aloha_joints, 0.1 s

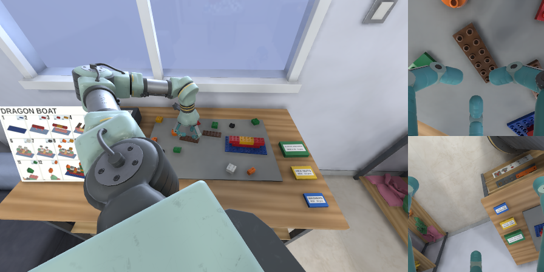R joints 113 35 -80 105 -116 136 114, 425 -153 383, 0 0 -100, 0 100 0, 142, tips 0 -82 147, 71 41 147, -71 41 147. L joints 98 98 -117 106 -121 86 27, 283 570 57, 0 -1 -100, 73 68 -1, 36, tips 0 26 132, 22 -13 133, -23 -13 133. Torso joints 334. Base. Head 59 46. Camera 65 72 610, 35 60 -72, 86 -51 0
[1.718, 1.717, -2.039, 1.852, -2.119, 1.505, 0.473, 0.25, 0.000, 0.026, 0.132, 0.022, -0.013, 0.133, -0.023, -0.013, 0.133, 1.971, 0.610, -1.390, 1.827, -2.026, 2.377, 1.991, 1.00, 0.000, -0.082, 0.147, 0.071, 0.041, 0.147, -0.071, 0.041, 0.147, 0.334, 0.000, 0.000, 0.000, 1.035, 0.802]

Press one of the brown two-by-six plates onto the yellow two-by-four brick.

[1.688, 1.695, -2.107, 1.795, -2.077, 1.372, 0.520, 0.25, 0.000, 0.026, 0.132, 0.022, -0.013, 0.133, -0.023, -0.013, 0.133, 1.971, 0.610, -1.390, 1.827, -2.026, 2.377, 1.990, 1.00, 0.000, -0.082, 0.147, 0.071, 0.041, 0.147, -0.071, 0.041, 0.147, 0.334, 0.000, 0.000, 0.000, 1.035, 0.802]
